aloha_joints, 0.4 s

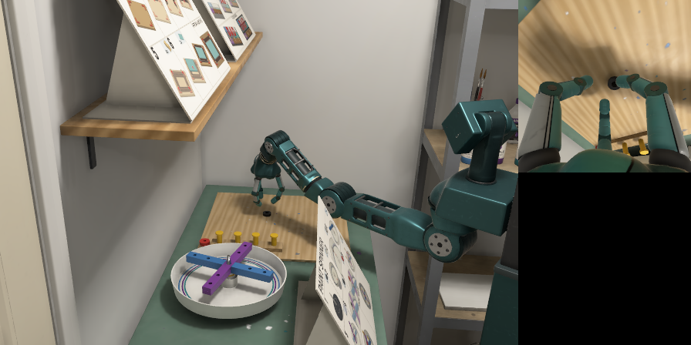R joints 3 82 42 -15 -83 -162, 734 -60 62, 5 -2 -100, -91 42 -5, 42, tips 0 -29 153, 25 15 152, -26 15 153. Torso joints 389. Base. Camera -344 1258 869, 59 -71 -39, -76 -65 1
[0.045, 1.437, 0.727, -0.257, -1.456, -2.821, 0.29, 0.000, -0.029, 0.153, 0.025, 0.015, 0.152, -0.026, 0.015, 0.153, 0.389, 0.000, 0.000, 0.000]

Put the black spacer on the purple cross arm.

[0.024, 1.453, 0.724, -0.343, -1.541, -2.709, 0.29, 0.000, -0.030, 0.153, 0.026, 0.016, 0.152, -0.026, 0.015, 0.153, 0.389, 0.000, 0.000, 0.000]
